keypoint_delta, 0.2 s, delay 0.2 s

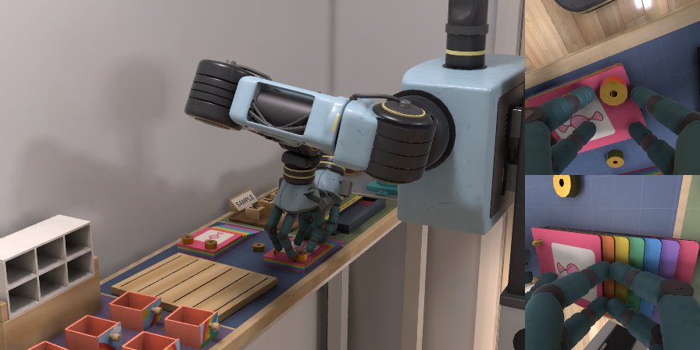R 98 609 1595, -27 85 -46, 42 53 74, 0, tips 19 -8 131, 19 4 129, -19 2 128, -19 -10 131. L 56 592 1501, -5 100 6, -79 0 -61, 30, tips 19 23 131, 19 -23 131, -19 -23 131, -19 23 131. Base. Camera 1455, 0 29 96, 100 1 0

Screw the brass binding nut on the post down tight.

R499507499501501501501500501t500503499i500500500m500501501r500505498 L499505501509500508491500492t500493500i500505500m500508500r500493500
